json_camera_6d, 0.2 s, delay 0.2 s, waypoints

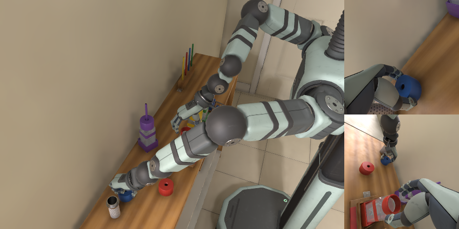R 50 50 1012, -4 74 67, -98 11 -18, 56, tips 12 4 104, 20 73 106, 5 73 105, -8 34 55. L -159 263 962, -3 74 68, 93 27 -26, 47, tips 12 -9 105, 20 -69 105, 5 -68 105, -8 -34 48. Base. Camera 875, 2 -73 -68
{"right": {"position": [0.050, 0.050, 1.012], "rotation": [0.201, 0.664, -0.721, -0.979, 0.106, -0.175], "gripper": 0.056, "thumb": [0.012, 0.004, 0.104], "index": [0.020, 0.073, 0.106], "middle": [0.005, 0.073, 0.105], "ring": [-0.008, 0.034, 0.055]}, "left": {"position": [-0.159, 0.263, 0.962], "rotation": [0.374, -0.619, 0.691, 0.927, 0.272, -0.258], "gripper": 0.047, "thumb": [0.012, -0.009, 0.105], "index": [0.020, -0.069, 0.105], "middle": [0.005, -0.068, 0.105], "ring": [-0.008, -0.034, 0.048]}, "base": [0.000, 0.000, 0.000]}

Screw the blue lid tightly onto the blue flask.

{"right": {"position": [0.050, 0.050, 1.011], "rotation": [0.201, 0.664, -0.721, -0.979, 0.106, -0.175], "gripper": 0.057, "thumb": [0.013, 0.004, 0.104], "index": [0.020, 0.074, 0.105], "middle": [0.005, 0.073, 0.105], "ring": [-0.008, 0.034, 0.055]}, "left": {"position": [-0.159, 0.263, 0.962], "rotation": [0.382, -0.615, 0.689, 0.924, 0.278, -0.263], "gripper": 0.032, "thumb": [0.014, -0.024, 0.102], "index": [0.019, -0.063, 0.105], "middle": [0.005, -0.062, 0.103], "ring": [-0.008, -0.035, 0.048]}, "base": [0.000, 0.001, 0.000]}
